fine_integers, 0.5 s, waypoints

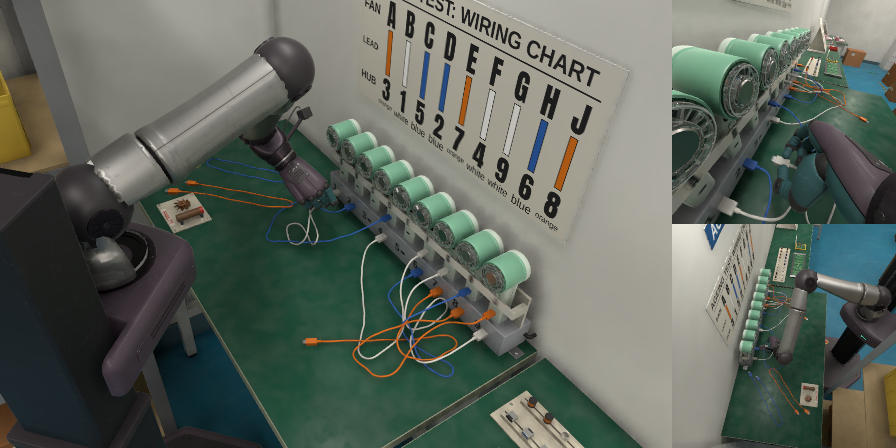R 542 -222 72, 35 -35 -87, -68 -73 2, 2, tips 17 34 107, 18 57 109, 6 45 63, -10 43 55, -22 42 51. Base. Camera -459 -472 901, 73 17 -66, 24 -97 1
54236,-22165,7161,26574,-10445,6862,211,1671,3366,10678,1846,5673,10922,643,4480,6272,-985,4326,5536,-2187,4196,5050,0,0,0

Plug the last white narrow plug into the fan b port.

55473,-23234,7088,26603,-10278,6982,33,1871,4366,10178,2046,4673,10322,645,4482,6264,-996,4353,5517,-2131,4153,5040,2,0,0
